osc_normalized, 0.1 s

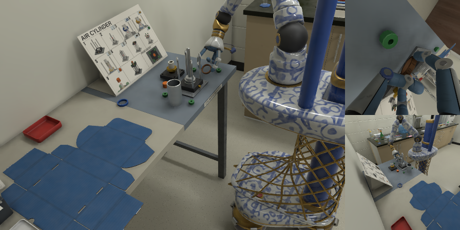R 416 3 853, -3 69 -73, -2 72 69, 48, tips 0 29 102, 30 15 147, -30 15 147. Base. Camera -215 1106 1580, 49 -62 -61, -82 -56 -10

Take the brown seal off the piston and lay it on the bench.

[-0.004, -0.007, -0.045, -0.005, -0.002, 0.001, 0.53, 0.000, 0.000, 0.000, 0.000, 0.000, 0.000, 0.000, 0.000, 0.000, 0.000, 0.000, 0.000]
